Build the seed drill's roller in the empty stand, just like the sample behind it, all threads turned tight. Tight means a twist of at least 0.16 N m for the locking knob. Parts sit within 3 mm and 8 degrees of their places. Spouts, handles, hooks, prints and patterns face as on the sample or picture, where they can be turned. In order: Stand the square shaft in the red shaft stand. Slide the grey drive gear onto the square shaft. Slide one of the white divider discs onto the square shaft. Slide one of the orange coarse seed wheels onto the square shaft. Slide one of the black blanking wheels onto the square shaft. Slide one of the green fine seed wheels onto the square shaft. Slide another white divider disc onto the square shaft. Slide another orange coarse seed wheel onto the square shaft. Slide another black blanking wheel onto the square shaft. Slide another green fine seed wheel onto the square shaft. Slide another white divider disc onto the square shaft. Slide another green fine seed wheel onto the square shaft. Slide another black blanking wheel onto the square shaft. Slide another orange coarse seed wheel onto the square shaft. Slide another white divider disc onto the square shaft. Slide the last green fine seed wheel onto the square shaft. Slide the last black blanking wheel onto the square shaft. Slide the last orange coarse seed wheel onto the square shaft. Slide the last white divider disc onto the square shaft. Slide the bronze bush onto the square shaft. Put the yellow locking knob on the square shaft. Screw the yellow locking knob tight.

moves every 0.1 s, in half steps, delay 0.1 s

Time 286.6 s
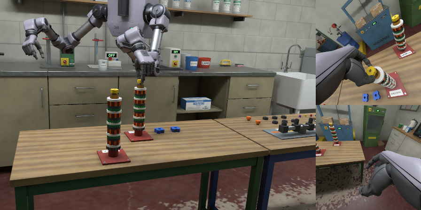C514 R328542677545589495481505402040t515509624i524584626m505543574r489540566l473538559e339529773 L481553586500600501459499591013t515474625i522435626m505457575r489460566l473463559e498550672

L499500497499620502500t501482495i499517494m500500497
L498498499499620502500t501482495i499517494m500500497r500500497
L498498499501620503500m500500497r500500497l500500498
L498498499502620501500m500500497l500500498
L498498499502618501500m500500497r500500497l500500498
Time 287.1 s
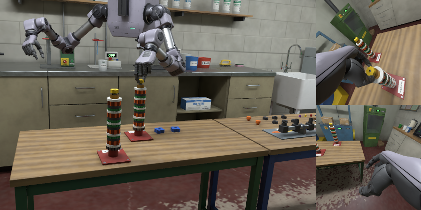C514 R328542677545589495481505402040t515509624i524584626m505543574r489540566l473538559e339529773 L481553585501600500557499582011t514473624i522436625m505456570r489460561l473462556e535538665

L497498498501620503500t503483495m500500497l500499498
L498498499502620504500
L498498499502620504500m500500497r500499498l500499498
L496498499501612503500
L494498501501574503500
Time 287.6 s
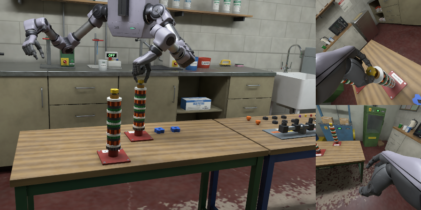C514 R328542677545589495481505402040t515509624i524584626m505543574r489540566l473538559e339529773 L480553585500600500600500492011t514472624i522436625m505456565r488459558l473461553e530529650

Lm500499498r500499498l500499499
L502498501501506498500
hold
hold
hold
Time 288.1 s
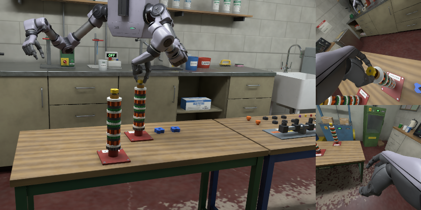C514 R328542677545589496481505402040t515509624i524584626m505543574r489540566l473538559e339529773 L480553585500600500595500470012t514472624i522436625m505455563r488458556l472460552e526528648

hold
L501496498
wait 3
L501496498500496500500t502491498i499509497
L501496498500486500500t500500499i500501500
L503498499500454500500t500501500i500499500
L503500499500420500500
